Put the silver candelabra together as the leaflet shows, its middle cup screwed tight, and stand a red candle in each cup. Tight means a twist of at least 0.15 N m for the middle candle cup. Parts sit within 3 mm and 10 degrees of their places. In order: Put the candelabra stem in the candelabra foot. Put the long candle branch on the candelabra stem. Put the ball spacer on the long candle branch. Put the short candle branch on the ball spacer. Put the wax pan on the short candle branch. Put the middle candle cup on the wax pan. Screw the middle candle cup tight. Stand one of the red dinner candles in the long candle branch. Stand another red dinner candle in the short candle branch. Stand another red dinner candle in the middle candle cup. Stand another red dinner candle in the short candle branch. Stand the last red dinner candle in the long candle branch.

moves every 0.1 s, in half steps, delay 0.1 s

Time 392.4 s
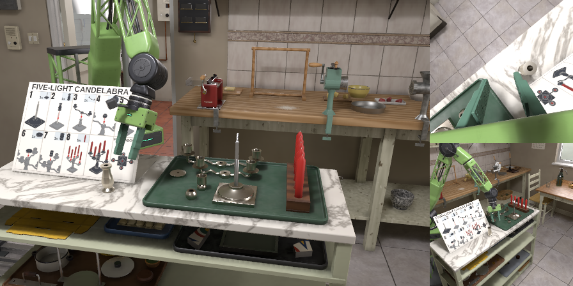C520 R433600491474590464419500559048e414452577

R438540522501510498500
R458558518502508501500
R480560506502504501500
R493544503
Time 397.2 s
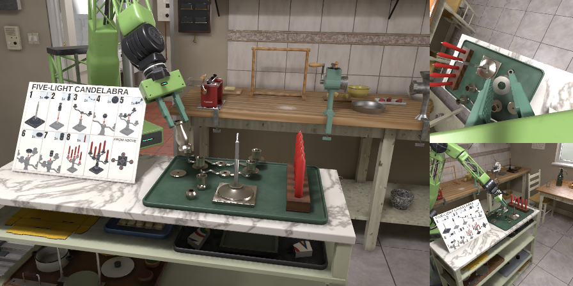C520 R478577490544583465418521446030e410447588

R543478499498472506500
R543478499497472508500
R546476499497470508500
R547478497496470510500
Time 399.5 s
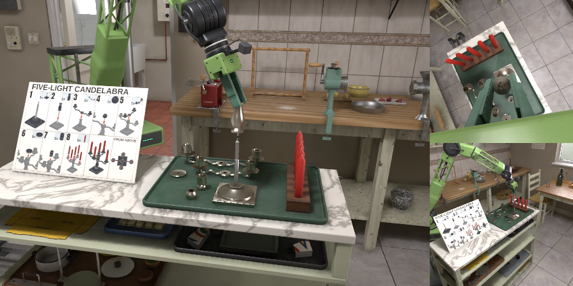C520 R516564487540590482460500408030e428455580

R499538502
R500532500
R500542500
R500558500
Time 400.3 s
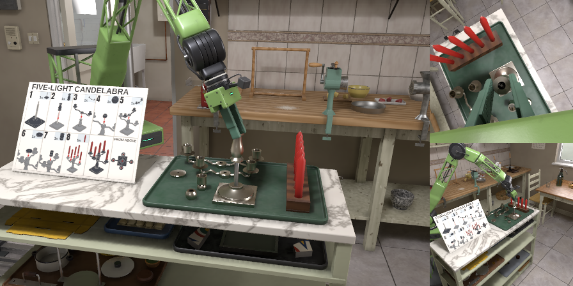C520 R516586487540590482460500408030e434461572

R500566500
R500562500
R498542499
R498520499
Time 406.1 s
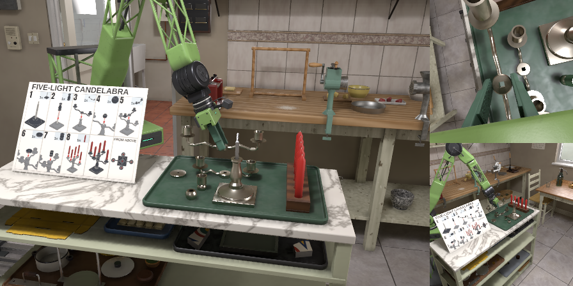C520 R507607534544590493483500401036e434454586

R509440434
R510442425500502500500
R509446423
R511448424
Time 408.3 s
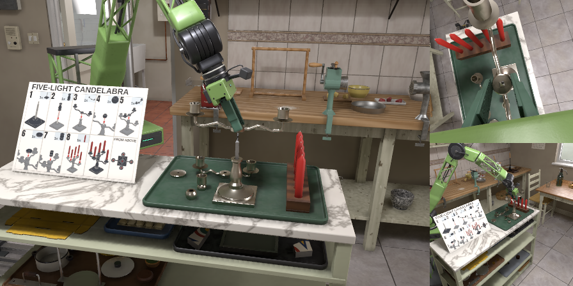C520 R516579488544590492482500402036e431460572

R499538502
R500528500
R498532499
R498538499
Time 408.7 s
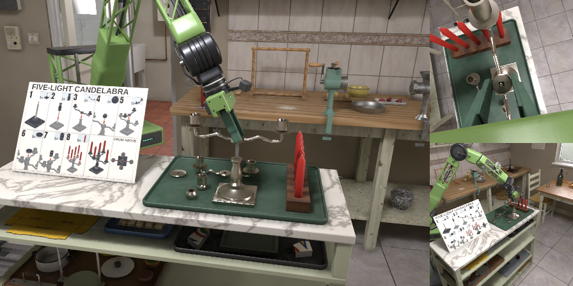C520 R516588488544590492482500402036e434463568

R498540499
R500540500
R500530500
R500516500
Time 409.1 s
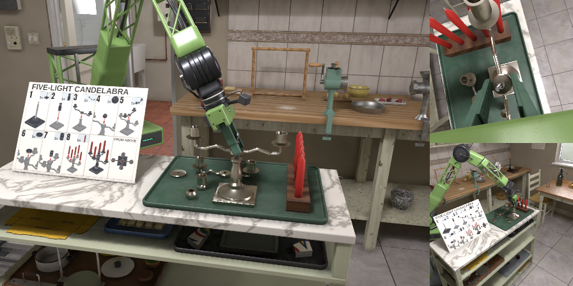C520 R516596488544590492482500402036e436466565

hold
hold
R498500499
hold
R500500500500502500512
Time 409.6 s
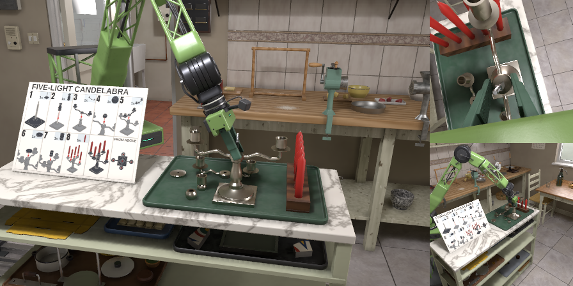C520 R516598488544590492482500402036e437467564

hold
hold
hold
R497496501
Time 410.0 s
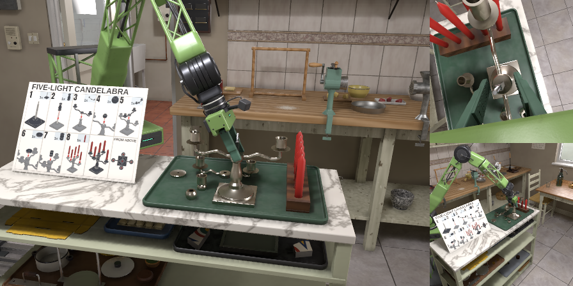C520 R516598488544590492481500402048e437467564

R487476501
R473450504
R461426508
R454416509
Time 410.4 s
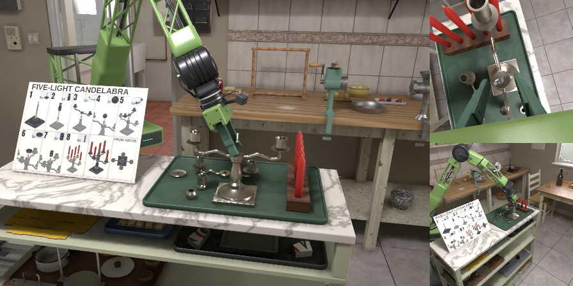C520 R512591488544590492481500402048e431461569

R451410509499498497500
R450410508499498494500
R444420507498500492500
R434442503499498490500
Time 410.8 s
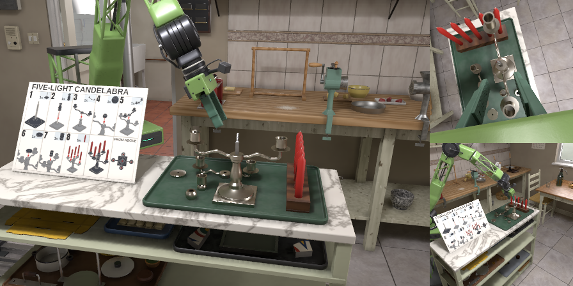C520 R501571490547588491482500402048e418452580

R426492498499498490500
R422540493499500490500
R425564490499498490500
R427568491498498489500
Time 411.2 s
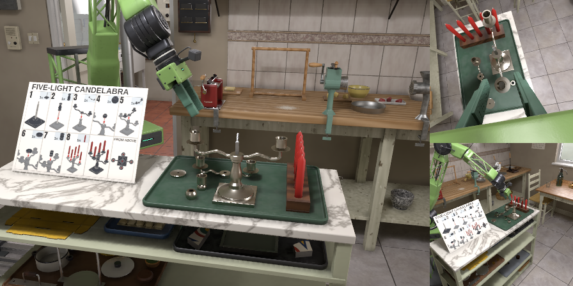C520 R486570490553584491483500402048e411450580

R433574490498500489500
R443578489499500490500
R473586490498498492500
R508594491500498493500
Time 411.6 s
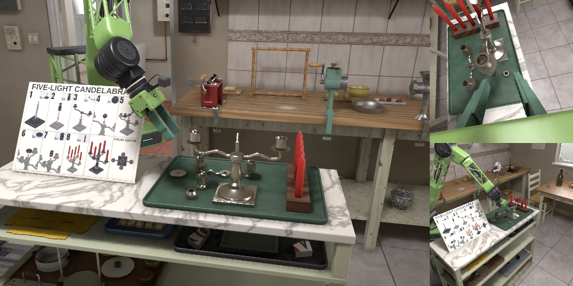C520 R472586488560579490483500401048e405454570

R531596492500500496500
R539592492499500497500
R534574495
R525554497
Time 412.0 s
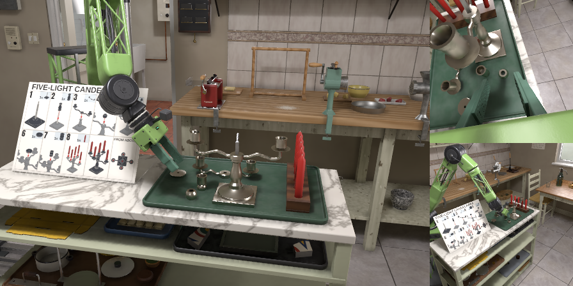C520 R477609486563577490484501401048e414467552

R514528500
R506512499
hold
hold
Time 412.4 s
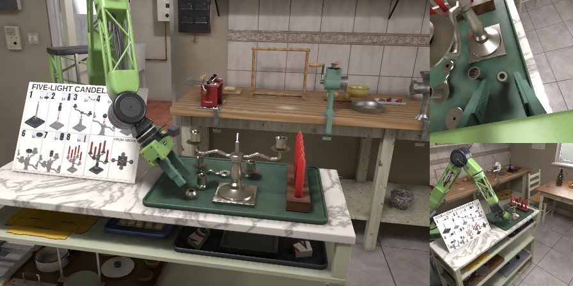C520 R480615485563577490484500401048e417469549

R507514500
R515530498498500499500
R520542494
R519542496
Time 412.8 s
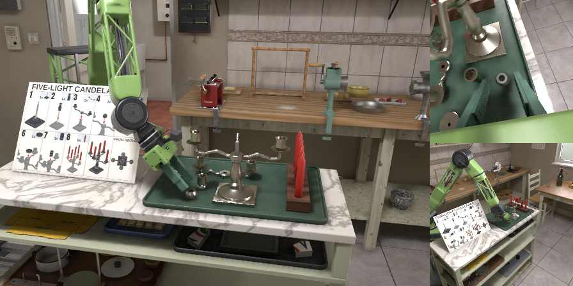C520 R482619485564576490484500401048e418471547

R517534496
R511524498
R506512499
hold
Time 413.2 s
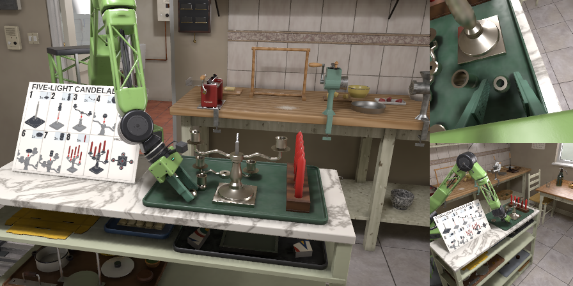C520 R486626484564576490484500401048e423476542

hold
hold
R500500500500500500475
hold
hold
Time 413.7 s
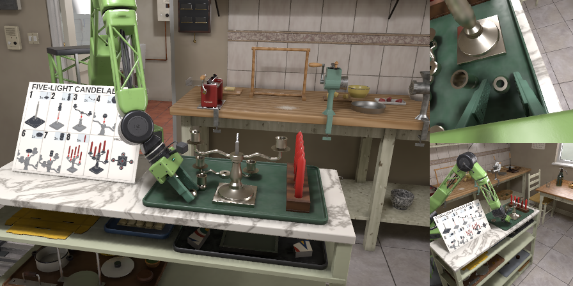C520 R486626484564576490484500401043e423477542

hold
hold
hold
R498496499
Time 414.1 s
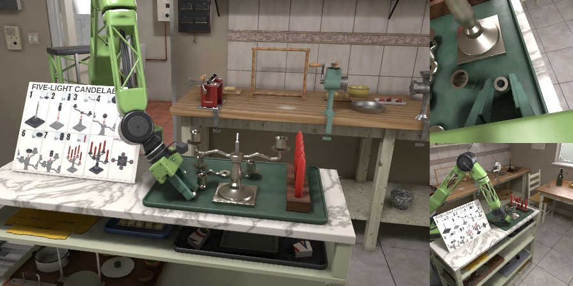C520 R486626484564576490484500401031e423477542

R490474494500500500490
R479446484
R469420478
R467410474500502500500
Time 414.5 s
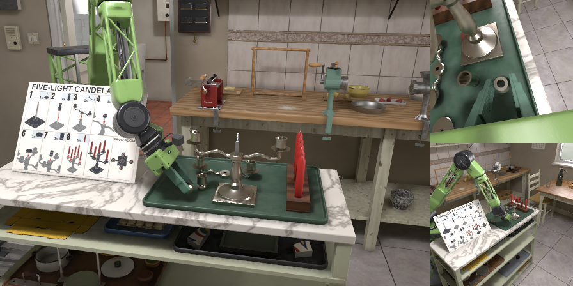C520 R481616481564576490484500401031e417471547

R470402476500504500500
R480398480500506500500
R498398489502508501500
R518400497500510500500
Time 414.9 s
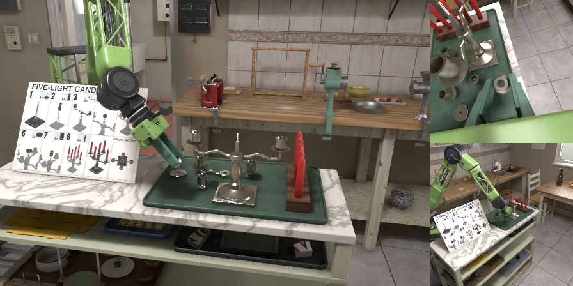C520 R477593477563577487480500402031e410460560

R544412509500510500500
R564422522500510500500
R577434528500510500500
R582444531498510499500
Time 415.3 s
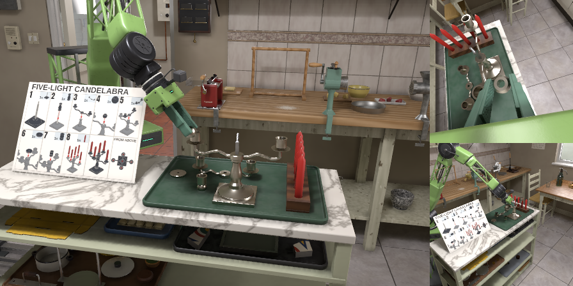C520 R488577480562577483473500404031e411455570

R587462534498508499500
R587480534500506500500
R561510523501504498500
R530534512
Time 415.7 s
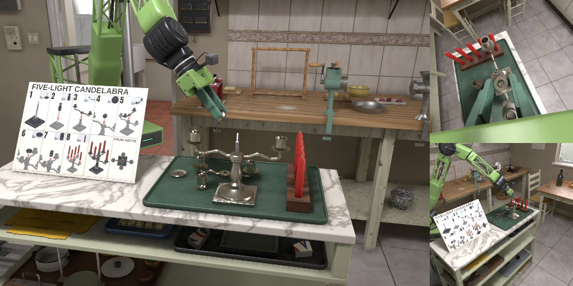C520 R507570487560577479468500405031e418452579

R510528504
R503510502
hold
hold
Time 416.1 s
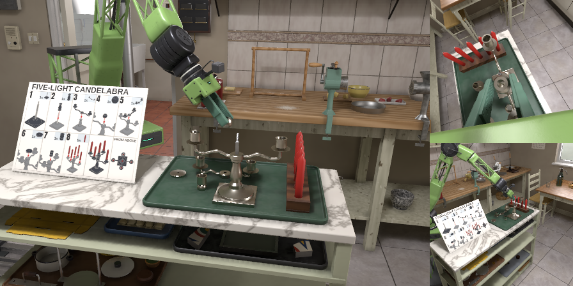C520 R509575488561576479467500406031e422454577

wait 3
R515504498
R532506494
R535508494
R525506497
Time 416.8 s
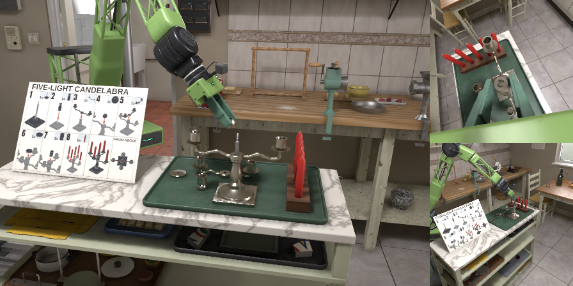C520 R512576488561576479467500405031e424455576

R515510498
R508516498
R503528499
R500538500
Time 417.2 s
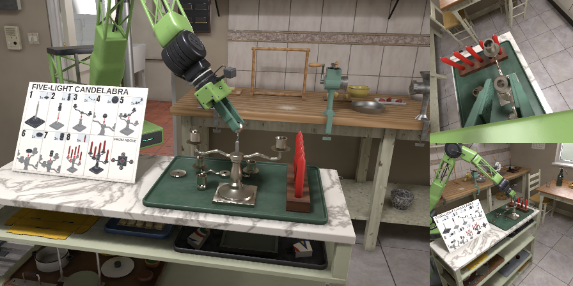C520 R516579487561576479467500406031e428458574

R500538500
R500532500
R500538500
R500546500
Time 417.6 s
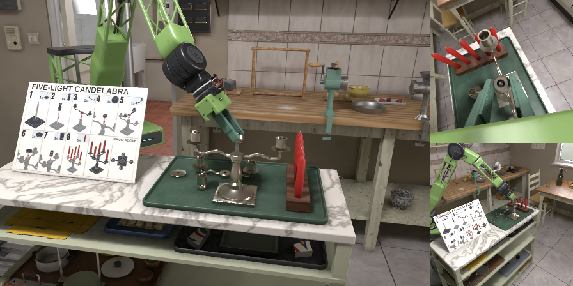C520 R516586487561576479467500405031e430460571

R500538500
R500520500
hold
R500502500
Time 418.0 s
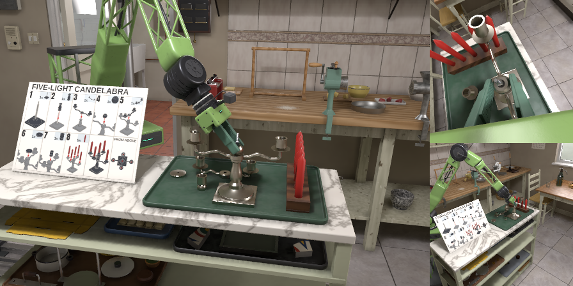C520 R517594487561576479467500406031e432463567

hold
hold
R500500500
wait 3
R500500500500500500521
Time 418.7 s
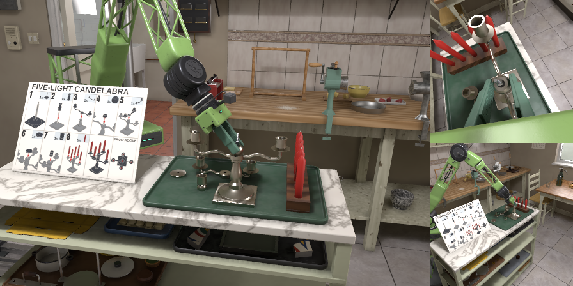C520 R517594487561576479467500405031e432463567

hold
hold
hold
hold
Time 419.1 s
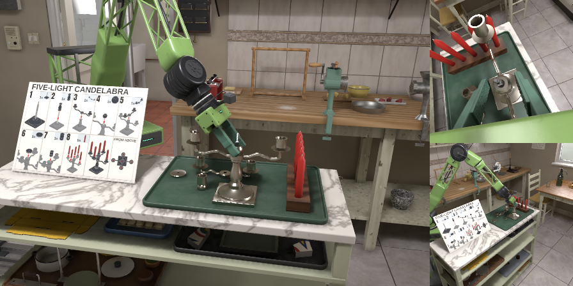C520 R517594487561576479467500405052e432463567

hold
R496492502
R484474506501500503500
R476464518500498507500
R477470533500494514500
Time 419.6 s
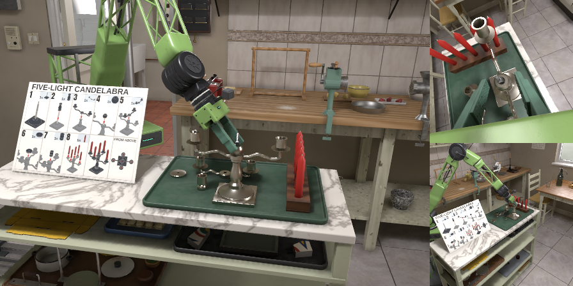C520 R514590488560577479467500405052e430461569

R480482542503494521500
R484494547504492524500
R489510550503490525500
R494520551503490528500
